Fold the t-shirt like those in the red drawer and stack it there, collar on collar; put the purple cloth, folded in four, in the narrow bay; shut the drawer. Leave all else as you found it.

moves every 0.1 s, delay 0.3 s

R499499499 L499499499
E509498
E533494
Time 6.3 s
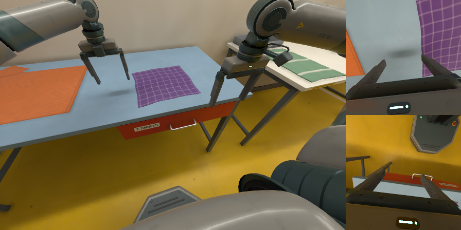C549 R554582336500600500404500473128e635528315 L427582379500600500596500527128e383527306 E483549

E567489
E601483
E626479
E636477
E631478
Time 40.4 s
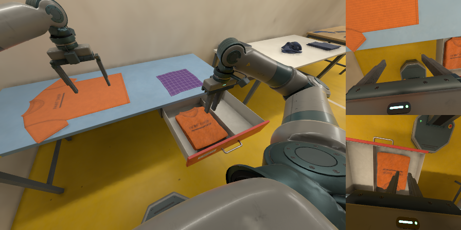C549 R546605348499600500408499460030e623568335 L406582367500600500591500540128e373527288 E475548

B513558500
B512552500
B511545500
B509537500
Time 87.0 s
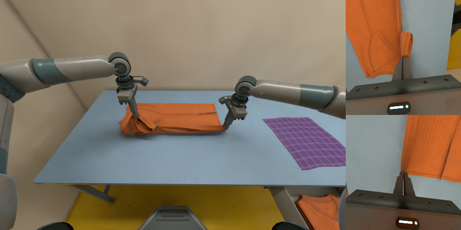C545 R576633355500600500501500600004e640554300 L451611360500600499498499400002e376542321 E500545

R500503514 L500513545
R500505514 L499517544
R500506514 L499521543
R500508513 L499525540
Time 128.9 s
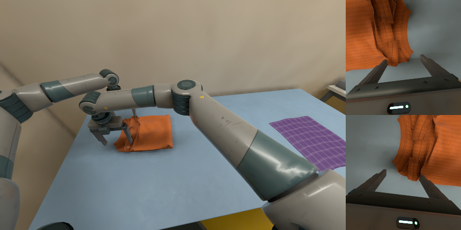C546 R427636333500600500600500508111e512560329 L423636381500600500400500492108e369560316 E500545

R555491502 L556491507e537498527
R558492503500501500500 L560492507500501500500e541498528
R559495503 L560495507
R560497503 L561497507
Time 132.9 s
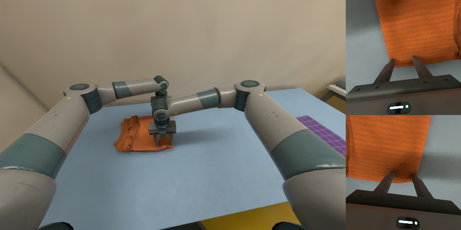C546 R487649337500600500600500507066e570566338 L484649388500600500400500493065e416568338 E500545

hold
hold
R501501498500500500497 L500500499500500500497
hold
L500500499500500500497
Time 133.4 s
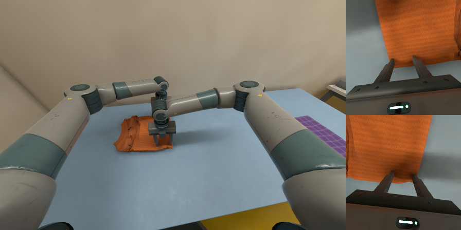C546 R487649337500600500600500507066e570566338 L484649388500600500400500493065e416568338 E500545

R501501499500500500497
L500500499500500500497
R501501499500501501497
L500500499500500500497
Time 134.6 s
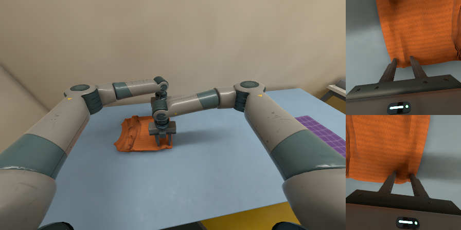C546 R487649337500600500600500506049e570566338 L484650388500600500400500494048e416569338 E500545

R500500499500500500497
L500500499500500500497
R501501499500500500497 L500500499500500500500
L500500499500500500497
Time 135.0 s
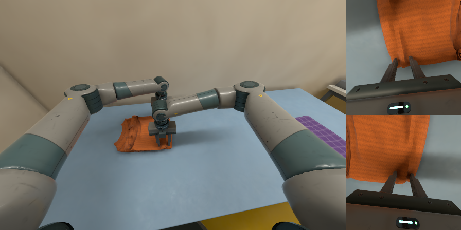C546 R487649337500600500600500506043e570566338 L484650388500600500400500494042e416568338 E500545

R501501499500500500497
L500500499500500500497
R500500499500500500497
L500499499500500500497
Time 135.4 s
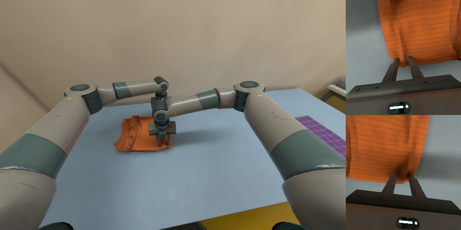C546 R487650337500600500600500506038e570566338 L484650388500600500400500494036e416569338 E500545

R500500499500500500497
L500499499500500500497
R500500499500500500497
L501500499500500500497
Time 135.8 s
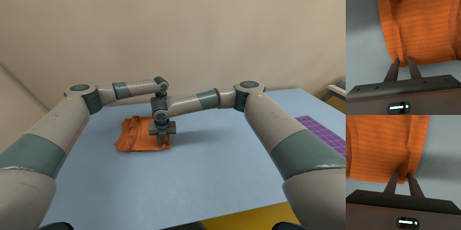C546 R487649337500600500600500506033e570566338 L484650388500600500400500494031e416569338 E500545

R501500498500500500497
L501500499500500500497
R501500498500500500497
L500499499500500500497
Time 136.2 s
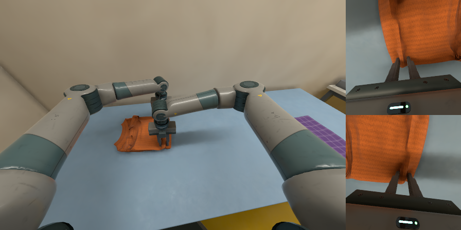C546 R487649337500600500600500506027e570566338 L484650388500600500400500494025e416569338 E500545

R500500499500500500497
L500499499500500500497
R500501499500500500497
L500500499500500500497
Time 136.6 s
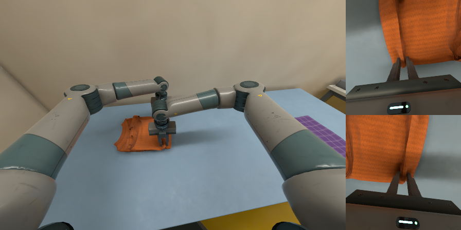C546 R487649337500600500600500506023e570566338 L484650388500600500400500494020e416569338 E500545

R501501499500500500497
L500500499501500500497
R501500499500499500497
L500500500500500500497
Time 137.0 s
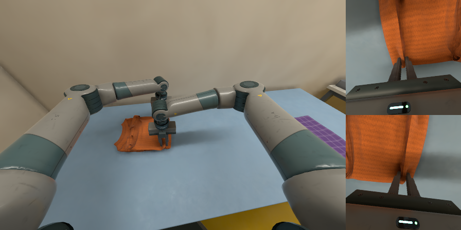C546 R487649337500600500600500506018e570566338 L484650388500600500400500494015e416569338 E500545

L501500500500500500500
R500501499 L501500500
R500501499500500500497 L501500499
R500501499500500500508
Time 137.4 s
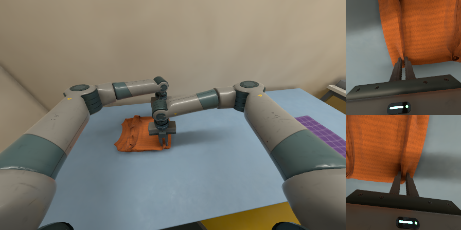C546 R487649337500600500600500506016e570566338 L484650388500600500400500494010e416569338 E500545

R500501499500500500508
R501501499500500500508
R501501499500500501508
hold
hold
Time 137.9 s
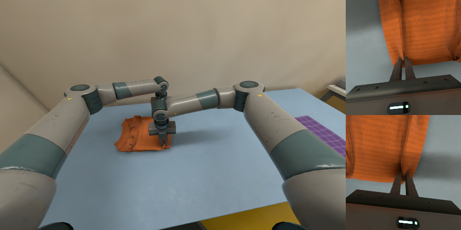C546 R487649337500600500600500507014e570566338 L484650388500600500400500494010e416569338 E500545

hold
hold
hold
hold
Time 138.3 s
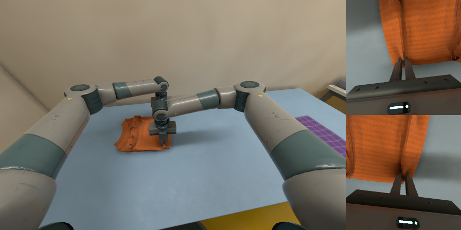C546 R487649337500600500600500507014e571567338 L484650388500600500400500494010e416569338 E500545

hold
hold
hold
hold
R500500499500500500490 L500500499500500500495
L500500499500500500495
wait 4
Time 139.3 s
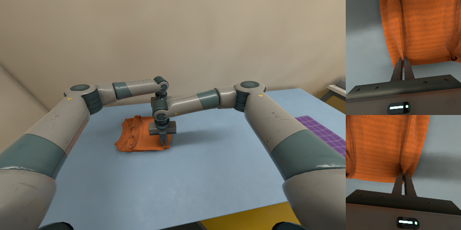C546 R487649337500600500600500506008e571567338 L484649388500600500400500494007e416569338 E500545

R500501498500500500540 L501500499500500500540
R500501498500500500540 L501500499500500500540
R500500499500500500540 L501499499500500500540
R501499499500500500523 L500499499500500500522
R501498499 L500498499
R501494499 L500494499
R501489499 L501489499
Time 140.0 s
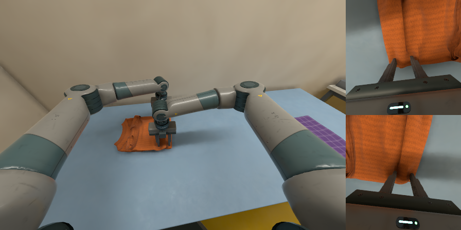C546 R487650337500600500600500506052e570567338 L484650388500600500400500494053e416569338 E500545

R506483500 L506483500e505489502
R512480500 L512480500
R517482500 L517482500
R518487500 L519486501
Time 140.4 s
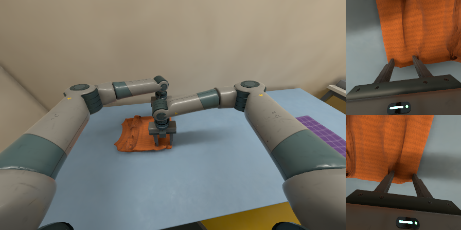C546 R487648337500600500600500506065e571566338 L484648388500600499400500494065e416568338 E500545

R514492500 L515491500
hold
L503498499
hold
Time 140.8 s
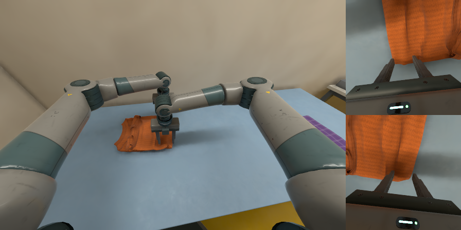C546 R491643337500600501600500506065e575562337 L488643388500600500400500494065e419564339 E500545

hold
R500500499500501500479 L502500498501501500479
R500501499 L504501497
R500503499500502500500 L506503496500502500500
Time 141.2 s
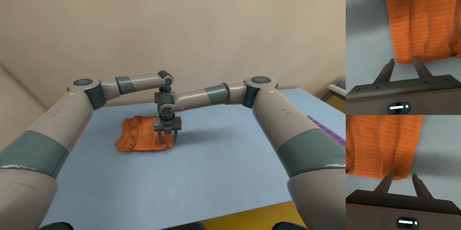C546 R493642337500600500600500506065e577562337 L490642388500600499400500494065e421564340 E500545

R500505499500503500500 L508505496500503500500
R500507499 L506507497500503500500
R500509499500502500500 L504509498
R500510499 L501510499
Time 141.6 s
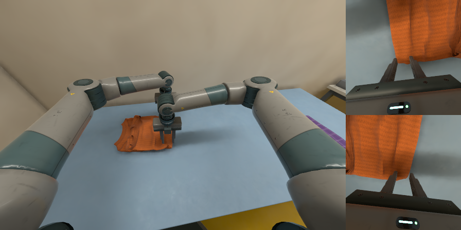C546 R493642337500600500600500505044e577562337 L491642388500600500400500494044e421564340 E500545

R500511499 L500511499
R500511499 L500511499
R500511499 L500510499
R500509499 L500508499
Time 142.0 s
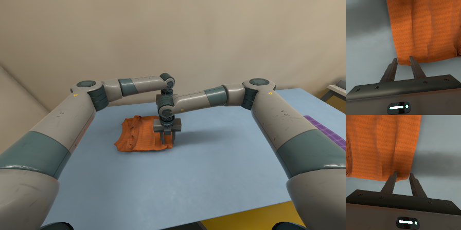C546 R493645337500600500600500503044e577564337 L492645387500600500400500497044e422566340 E500545

R500506499 L500506499
hold
L500503499
hold
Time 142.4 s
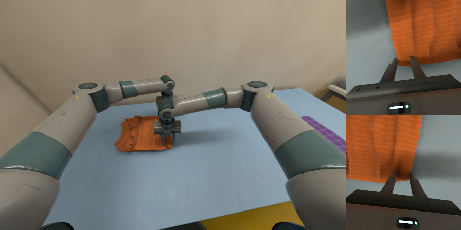C546 R493648337500600500600500503044e576566337 L492648388500600500400500497044e423568340 E500545

hold
R501500499500500499497 L500500499500500500497
R501500499500500499508 L500500499500500500496
R500500499500500500497
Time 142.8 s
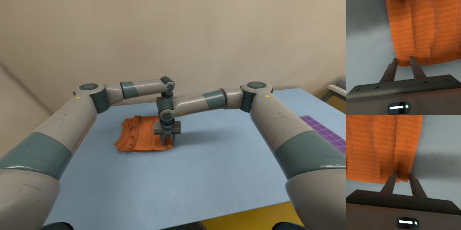C546 R493649337499600500600501503044e576567337 L492649387500600500400500497044e423568339 E500545

R500500499500500500500 L500499499500500500497
R500500499500500500497
L500499499500500500497
R500500499500500500497
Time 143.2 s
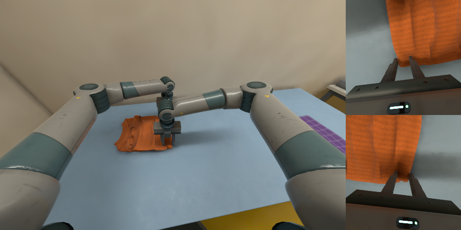C546 R493649337500600500600500503038e576567337 L492650388500600500400500497040e423568339 E500545

L500500499500500500497
R500500499500500500497
L500500499500500500497
R501500500500500500497
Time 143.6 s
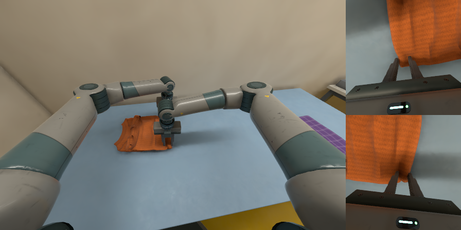C546 R493649337500600500600500503033e576567337 L492649388500600500400500497035e423568340 E500545

L501500499500500500497
R501500499500500500497
R500500499 L501499499501500500497
R500500499500500500497e497496501
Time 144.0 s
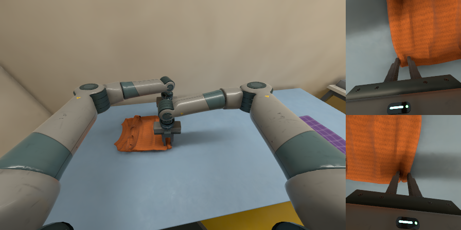C546 R493649337500600500600500503028e576567337 L492650388500600500400500497029e423568339 E500545

Re497496501 L500499499501500500497
R500500499500500500497
L499500499500500500497
R500500498500500500497 L500500499
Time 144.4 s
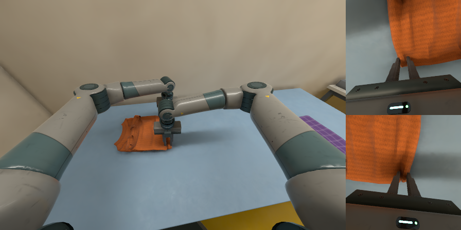C546 R493649337499600500600501503023e576567337 L492649387499600500400499497024e423568339 E500545

L500500499500500500497
R500500499500500500497
L500500499500500500497
R500501499500500500497
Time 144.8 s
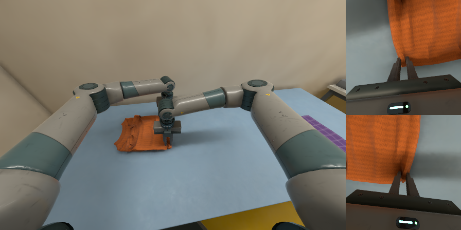C546 R493649338499600500600501503018e576565337 L492649388499600500400500497018e423568340 E500545

L500500499500500500497
R500501498500500500497
hold
hold
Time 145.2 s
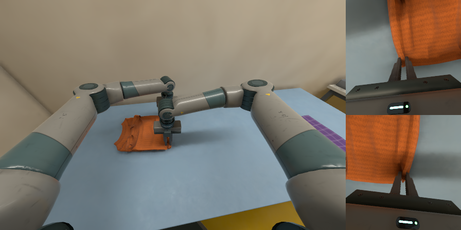C546 R493649338500600500600500503014e576565337 L492649388499600500400500497014e423568340 E500545

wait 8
R500501499
hold
hold
R500501498500500500494 L500500499500500500494
R500501498500500500494 L500500499500500500494
hold
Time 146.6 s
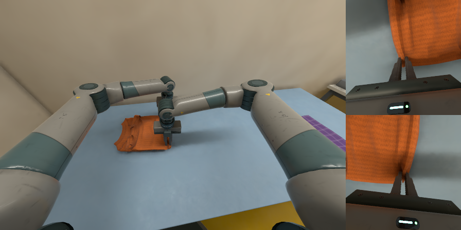C546 R493649338500600500600500503012e576565337 L492649388500600500400500497013e423568340 E500545

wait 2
R499494499 L499492499
R498486499 L497484499
R496474498 L496473499e496483501
R495465498 L495465499
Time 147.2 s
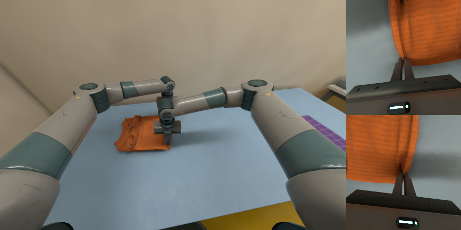C546 R493648338500600500600500503007e576565337 L492649388500600500400500497007e423568340 E500545

R494459498 L494458499
R493457498 L493456498
R493456498 L493455498
R492456498 L493456498
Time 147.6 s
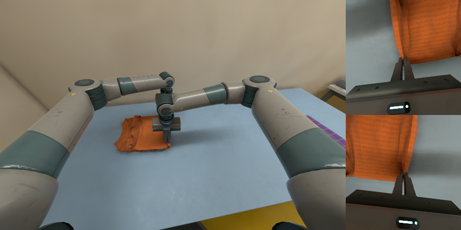C546 R492641337500600500600500503006e576561337 L491642387500600500400500497006e422564339 E500545

R492456498 L492455498
R492456498 L491455498e495475499
R491456498 L490456498
R490456498 L490456498
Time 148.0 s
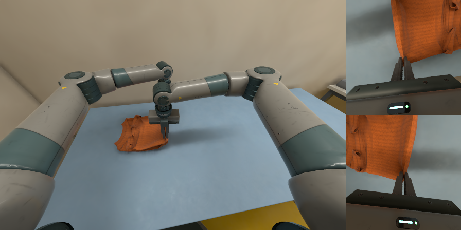C546 R489628337499600500600501503006e574553338 L489628387500600500400500497006e419557340 E500545

R488456498 L489457498
R487457498 L488457498
R486457498 L486457498
R486458498 L486457498
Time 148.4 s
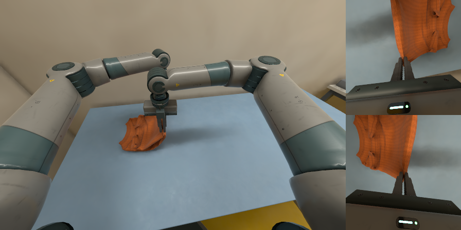C546 R487615337500600500600500503006e572545338 L486615387500600500400500497006e416549339 E500545

R486457498 L486457498e494478496
R487457497 L487457498e495475495
R488457498 L488457498
R491457498 L490456498
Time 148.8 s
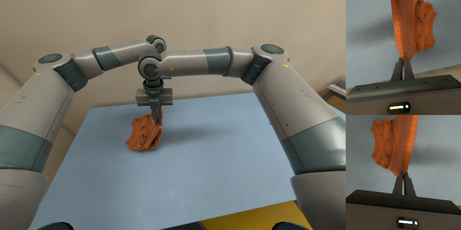C546 R482602337500600500600500503006e568537337 L482602387500600500400500497006e413543338 E500545

R493456498 L493456498
R496455498 L496455498
R498455498 L499455498
R500455498 L500455498
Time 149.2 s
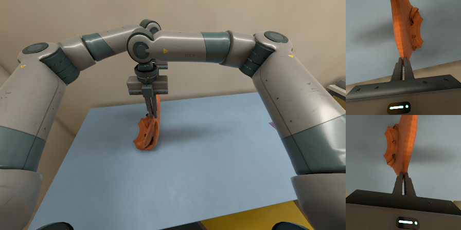C546 R479589337500600500600500503006e564529336 L478589387500600500400500497006e411535336 E500545

R501455499 L501455498e512473496
R501455499 L500455499e512466493
R501458499 L500457498e512466492
R500461498e496473489 L501460498e513471493
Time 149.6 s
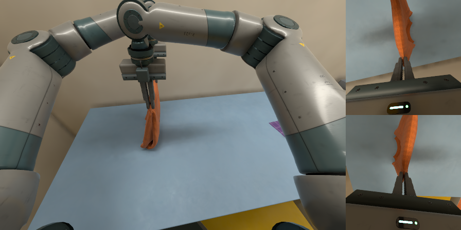C546 R478576337500600500600500503006e562521334 L477576387500600500400500497006e412528335 E500545

R501469498e498473488 L501468498e512478495
R501476499e499475489 L501476499e510483496
R501485498 L500485499e507489497
hold
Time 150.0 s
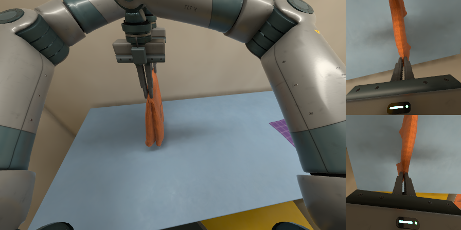C546 R478563337500600500600500503006e561514331 L477563387500600500400500497006e415518333 E500545

L501496499
hold
hold
R501499499
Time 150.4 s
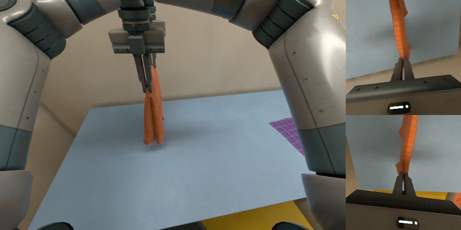C546 R478558337500600500600500503006e561507328 L477558387500600500400500497006e417514331 E500545

hold
hold
hold
hold
